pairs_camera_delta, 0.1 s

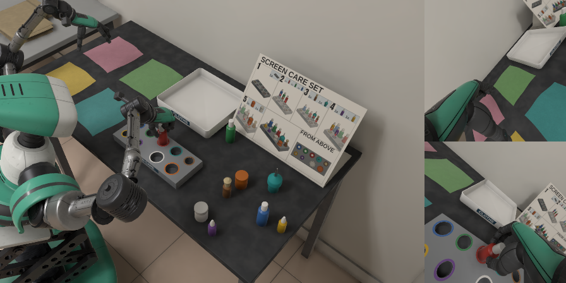R -177 -36 1405, -1 66 75, 67 -56 50, 27, tips 16 25 124, 24 67 125, 6 68 125, -10 43 56, -22 42 51. L -454 -373 1537, 0 66 75, -87 37 -33, 96, tips 15 12 123, 21 -106 124, 4 -106 125, -13 -107 122, -28 -104 102. Base. Camera 1124, 1 -66 -75

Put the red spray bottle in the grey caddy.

R: position x=+0 y=+3 z=+3 grip=-14 thumb thumb_x=+2 thumb_y=+14 thumb_z=-3 index index_x=-1 index_y=-8 index_z=-1 middle middle_x=+0 middle_y=-6 middle_z=-2 ring ring_x=+0 ring_y=+0 ring_z=+0 little little_x=+0 little_y=+0 little_z=+0 | L: position x=+0 y=+0 z=+0
